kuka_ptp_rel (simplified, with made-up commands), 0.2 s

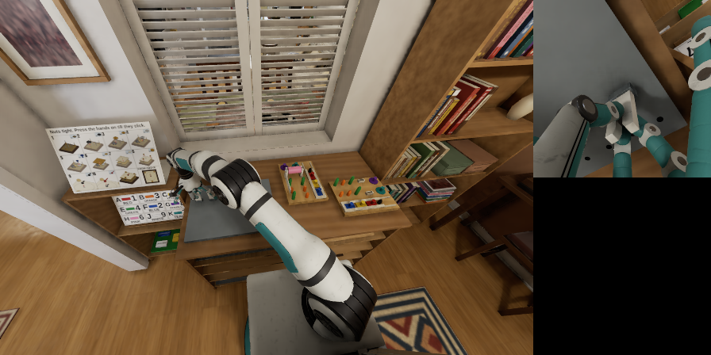R joints -40 61 55 0 64 40, 606 455 78, 0 0 -100, 100 0 0, 5, tips 0 -11 145, 97 -31 142, 6 9 146, -6 9 146, -97 -32 141. Torso joints 644. Base. Head -8 48. Camera 21 179 814, 66 -10 -74, -14 -99 0

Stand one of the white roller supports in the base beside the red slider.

PTP_REL {A1 0.22, A2 -2.87, A3 0.99, A4 0.01, A5 1.87, A6 -0.22}
GRIP(15.4)
SET_index({index_x -1.7, index_y 0.7, index_z 1.3})
SET_little({little_x 1.0, little_y 0.3, little_z 0.6})
